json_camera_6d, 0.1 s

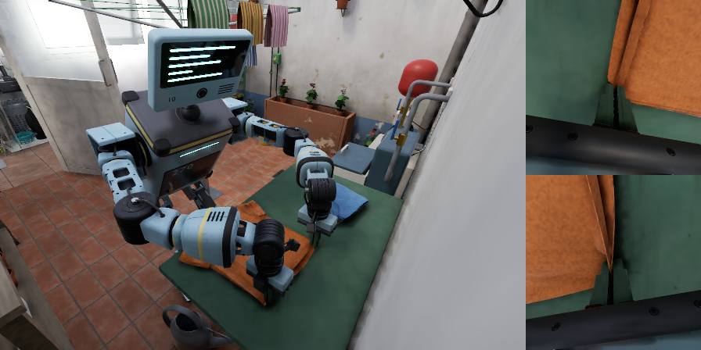R 17 322 625, 2 86 51, 80 29 -52, 3. L 170 222 779, 2 86 51, -79 -30 54, 3. Base. Camera 1409, 3 -84 -55
{"right": {"position": [0.017, 0.322, 0.625], "rotation": [0.598, -0.421, 0.683, 0.802, 0.293, -0.521], "gripper": 0.003}, "left": {"position": [0.170, 0.222, 0.779], "rotation": [-0.616, 0.412, -0.672, -0.788, -0.302, 0.537], "gripper": 0.003}, "base": [0.000, 0.000, 0.000]}

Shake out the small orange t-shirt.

{"right": {"position": [0.018, 0.322, 0.624], "rotation": [0.598, -0.420, 0.682, 0.801, 0.293, -0.522], "gripper": 0.005}, "left": {"position": [0.171, 0.222, 0.778], "rotation": [-0.616, 0.411, -0.672, -0.788, -0.302, 0.537], "gripper": 0.006}, "base": [0.000, 0.000, 0.000]}
